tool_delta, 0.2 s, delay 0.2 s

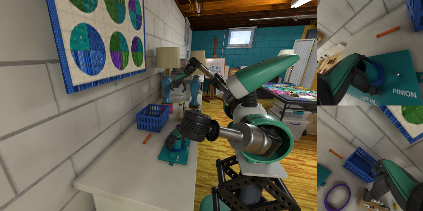R 136 249 1004, 1 100 3, -96 0 29, 37, tips 15 9 118, 16 80 113, 6 43 75, -10 40 66, -22 39 60. L 102 520 745, -3 100 -1, 97 4 23, 91, tips 15 5 124, 21 -101 125, 4 -102 125, -12 -97 122, -27 -97 106. Base. Camera 548, 0 34 94, 100 1 0

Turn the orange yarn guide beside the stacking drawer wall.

R573558577500494500479t502515488i501489495m500500500r500500501l500500500 L500497447500500500505t500505499i500496499m500496500r500491500l499494497 B500500500
